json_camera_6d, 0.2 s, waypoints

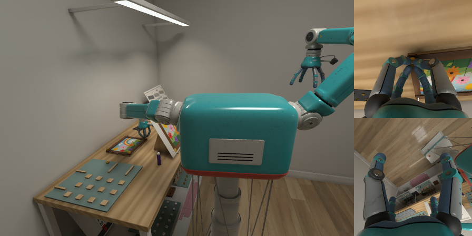R 654 -177 939, 4 94 35, -99 -1 15, 126, tips 0 -73 123, 72 0 123, 0 72 123, -72 0 123. L -243 137 1416, 4 94 35, 32 32 -89, 9, tips 0 10 121, 14 0 122, 0 -12 122, -11 0 122. Base. Camera 654, -4 -94 -35
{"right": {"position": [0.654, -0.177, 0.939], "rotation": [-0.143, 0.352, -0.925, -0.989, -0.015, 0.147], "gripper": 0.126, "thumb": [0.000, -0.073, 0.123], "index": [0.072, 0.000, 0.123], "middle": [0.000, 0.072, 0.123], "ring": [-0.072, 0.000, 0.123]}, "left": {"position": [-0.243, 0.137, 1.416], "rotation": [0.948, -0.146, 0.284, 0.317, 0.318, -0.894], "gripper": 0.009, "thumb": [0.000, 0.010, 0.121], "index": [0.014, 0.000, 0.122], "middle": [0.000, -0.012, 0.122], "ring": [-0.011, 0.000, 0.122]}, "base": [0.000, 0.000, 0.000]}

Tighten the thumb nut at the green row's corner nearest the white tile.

{"right": {"position": [0.654, -0.177, 0.940], "rotation": [-0.143, 0.350, -0.926, -0.989, -0.014, 0.147], "gripper": 0.126, "thumb": [0.000, -0.073, 0.123], "index": [0.072, 0.000, 0.123], "middle": [0.000, 0.072, 0.123], "ring": [-0.072, 0.000, 0.123]}, "left": {"position": [-0.241, 0.143, 1.419], "rotation": [0.953, -0.136, 0.270, 0.299, 0.310, -0.902], "gripper": 0.000, "thumb": [0.000, -0.005, 0.110], "index": [-0.014, 0.000, 0.102], "middle": [0.000, 0.016, 0.101], "ring": [0.015, 0.000, 0.102]}, "base": [0.000, 0.000, 0.000]}
